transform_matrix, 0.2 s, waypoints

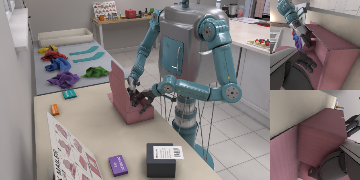R 420 -93 37, 84 -6 -54, 7 100 0, 0, tips 14 41 123, 19 53 125, 4 53 124. L 415 131 82, 65 -3 -76, 5 100 0, 66, tips 15 -8 125, 21 -91 126, 4 -86 126. Base. Camera 891 1106 718, -38 -81 -44, -90 44 -3
right matrix: -0.537 0.073 0.840 0.420 0.041 0.997 -0.060 -0.093 -0.843 0.002 -0.539 0.037; gripper: 0.000; thumb: 0.014 0.041 0.123; index: 0.019 0.053 0.125; middle: 0.004 0.053 0.124
left matrix: -0.757 0.049 0.651 0.415 0.034 0.999 -0.035 0.131 -0.652 -0.004 -0.758 0.082; gripper: 0.066; thumb: 0.015 -0.008 0.125; index: 0.021 -0.091 0.126; middle: 0.004 -0.086 0.126
base: 0.000 0.000 0.000

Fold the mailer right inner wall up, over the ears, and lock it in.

right matrix: -0.535 0.070 0.842 0.421 0.038 0.998 -0.059 -0.093 -0.844 0.000 -0.536 0.035; thumb: 0.017 0.066 0.111; index: 0.020 0.036 0.117; middle: 0.005 0.047 0.121
left matrix: -0.818 0.057 0.573 0.410 0.044 0.998 -0.037 0.119 -0.574 -0.005 -0.819 0.111; gripper: 0.078; thumb: 0.015 0.000 0.125; index: 0.021 -0.094 0.126; middle: 0.004 -0.093 0.126
